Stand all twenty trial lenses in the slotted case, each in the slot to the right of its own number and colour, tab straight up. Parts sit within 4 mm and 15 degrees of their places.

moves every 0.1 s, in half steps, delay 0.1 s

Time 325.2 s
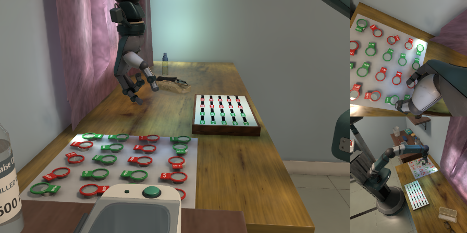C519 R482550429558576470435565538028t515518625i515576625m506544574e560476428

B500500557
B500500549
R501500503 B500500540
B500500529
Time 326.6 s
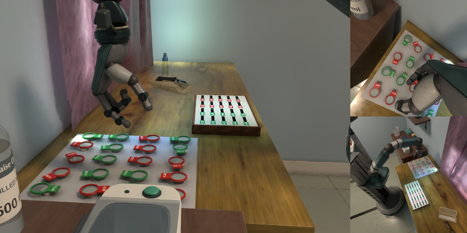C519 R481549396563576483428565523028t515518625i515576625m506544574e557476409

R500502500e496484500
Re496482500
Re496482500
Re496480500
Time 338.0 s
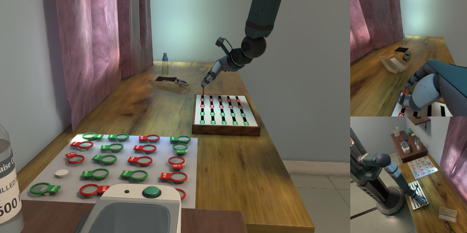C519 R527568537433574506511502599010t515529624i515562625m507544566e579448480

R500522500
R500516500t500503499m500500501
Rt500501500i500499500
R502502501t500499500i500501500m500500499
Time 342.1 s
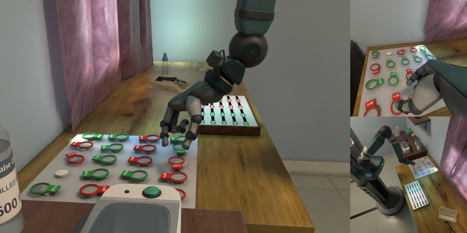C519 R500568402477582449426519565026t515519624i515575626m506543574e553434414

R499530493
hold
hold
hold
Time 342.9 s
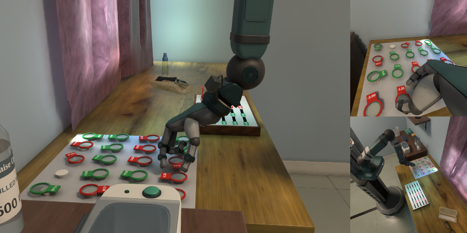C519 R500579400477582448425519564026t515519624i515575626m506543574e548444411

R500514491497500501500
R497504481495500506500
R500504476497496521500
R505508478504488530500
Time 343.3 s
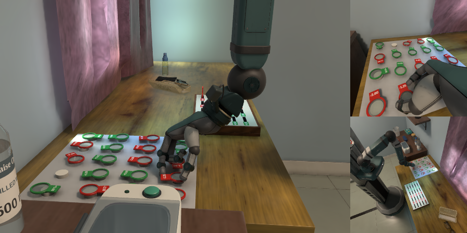C519 R499581397473580446424517563026t515519624i515575626m506543574e546448410

R503504484527466512500
R498498490553444489500
R497494492565432481500
R498494490564424485500
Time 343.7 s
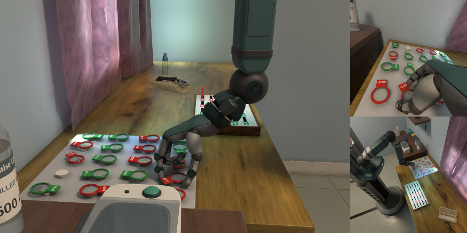C519 R500583394486592463408501538026t515519624i515575626m506543574e546449407

R498498490561422492500
R501500492559420500500
R506498492557418510500
R510498491555420518500
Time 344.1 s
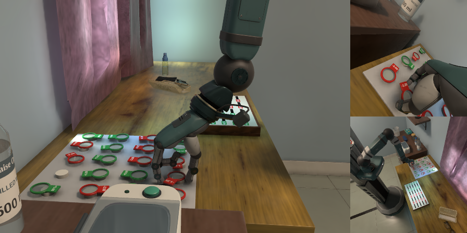C519 R500583394499600505402500479026t515519624i515575626m506543574e548444405

R513502495555424529500
R515504496554428537500
R517506497549438546500
R520508500541454547500
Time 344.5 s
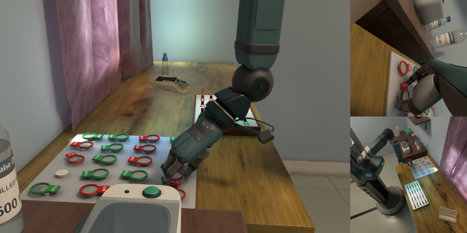C519 R502582394464586536429500430026t515519624i515575626m506543574e548446401

R523508502524474530500
R526504505508492512500
R529502509
R525500509502500501500t500505500i500495500
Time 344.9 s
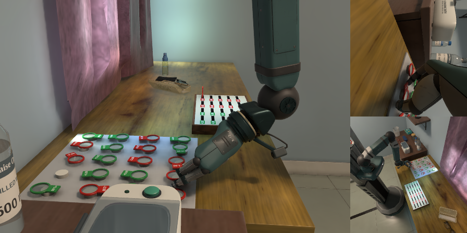C519 R506583395443572540442499419026t515519624i515575626m506543574e545454398

R511502500500500500500m500500499
R495500491496500498500m500501500
R492500492t500503499i500496499m500500499
Rt500499500i500499500m500500501
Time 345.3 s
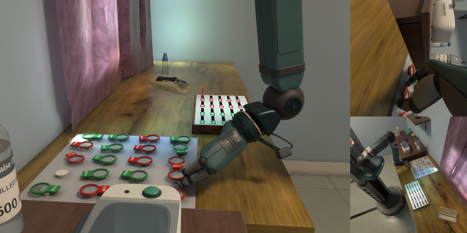C519 R508583395443572539442498419019t515523624i515571626m506544574e545455398

R500500500t500500501
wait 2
R498500499
R496502500499502502500t500507500i500494500
hold
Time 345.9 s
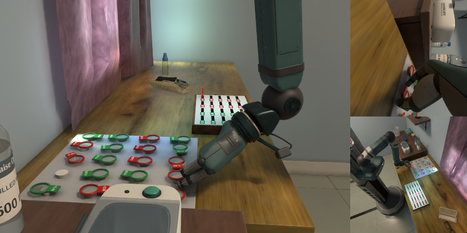C519 R507583394443572539442498419019t515523625i515570626m506543574e545455398

R500500500499500502500t500507500i500494500
Rt501507499i500494500
Rt500507499i500494500
Rt501504499i501496499
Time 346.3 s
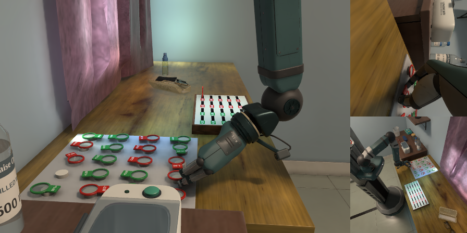C519 R507583394442572539442497419009t515530625i515565626m506543574e545455398

Rt501507498i501492497m500500498
Rt501511496i502489496m500500497
R500498500t501512496
R500488500t501513496i501489497m500500497
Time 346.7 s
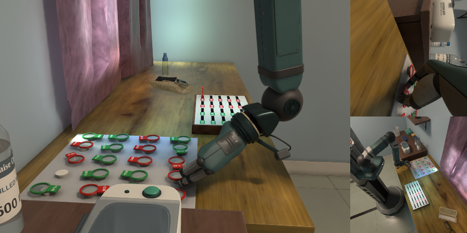C519 R507583394442572539442497419008t515531625i515563625m506544573e545455398

R500470504498502499500t501512497m500500497
R502436525490514498500m500500497
R505414553478528495500
R507426582468544494500i502489497m500500497
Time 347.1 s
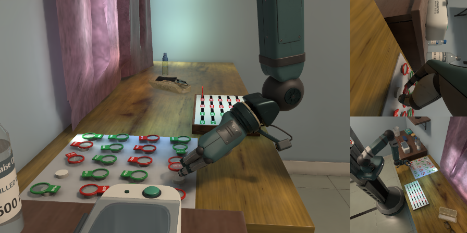C519 R507576396445574539438495422007t515531624i515563626m507544570e547448400

R508454604459556493500
R509476613456562496500
R511484617457564498500m500500497
R513490618458564501500
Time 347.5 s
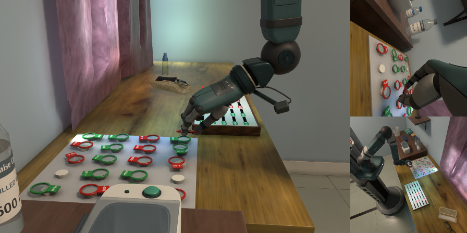C519 R510565416463587533413480455007t515531624i516563626m507544567e552435415

R513496618456564505500
R514500620457564507500m500501498
R514500620459564508500
R516500621458564510500
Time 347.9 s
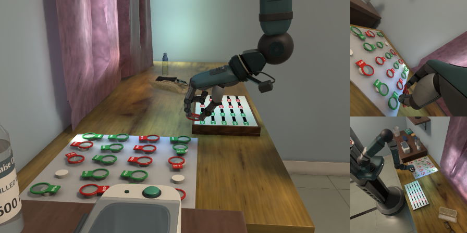C519 R513564440473595517405471510008t515531624i516563626m507544564e555433432

R518500622459564514500
R521502621460564517500
R522502623461562520500
R521502625462562522500
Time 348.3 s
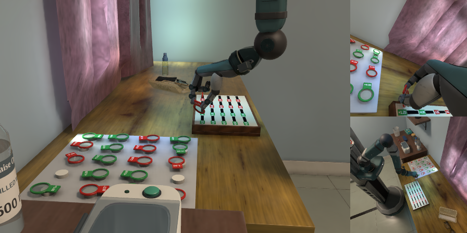C519 R517563465467594500425474561008t515531624i516563626m507545563e561434448

R522504623463562523500
R524504627463562525500
R524504627464562528500
R526506628465562530500
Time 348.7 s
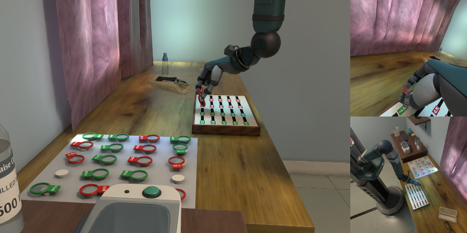C519 R520564491449586493466488593008t515531624i516563626m507545563e568436462

R526510623466558531500
R520516592476542524500
R512520556487524514500
R507514527495512506500
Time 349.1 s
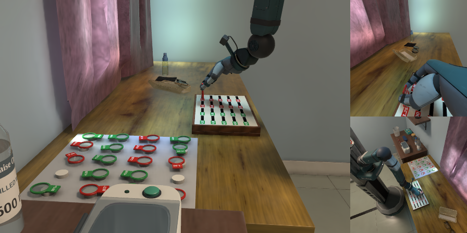C519 R524565515430571498506509599008t515531624i516563626m507545563e574441472

hold
hold
hold
R500508500499500497500
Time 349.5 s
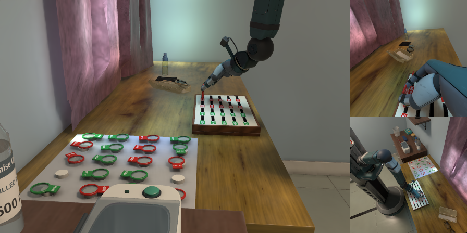C519 R525567518427569500511511599008t515531624i516563626m507545563e575444474

R500514500497500497500
R500518500
R500522500
R500520500
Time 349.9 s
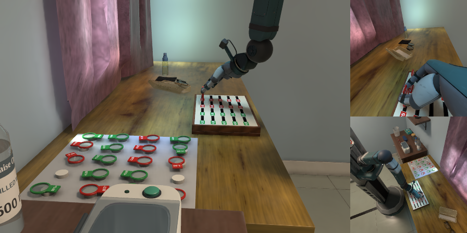C519 R525569518428570499511513599008t515531624i516563626m507545563e574445475

R500514500t501508498i501491498
R500508500t500503499i500497499
R500504500t500499500i500501500
Rt500497500i500503500
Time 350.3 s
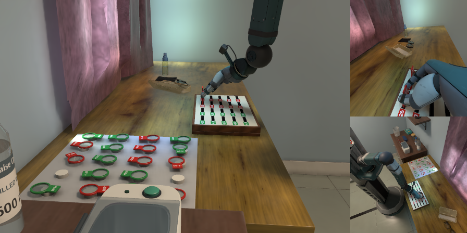C519 R525573518428570499511512599008t515531624i515564626m507545563e573449476

Rt500495500i500505500
Rt500493500i500506500m500498503
Rt501495500i500503500m500498507
Rm500499509
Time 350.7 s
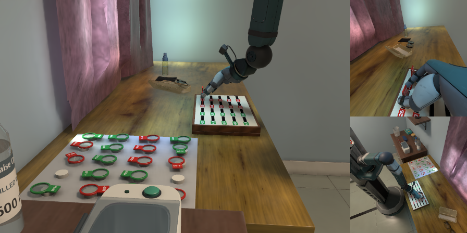C519 R525573518428570499511512599015t515526625i515569626m507544563e573449476

hold
Rm500500502
Rt500501500m500500502
Rm499500502
hold
R501500498
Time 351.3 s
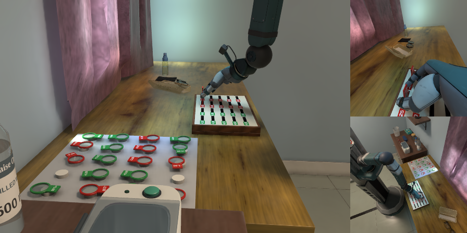C519 R525573518428570499511512599017t515524624i515570626m506543573e573449476

R500496491500498500500
R499490487
R501486494
R501482503
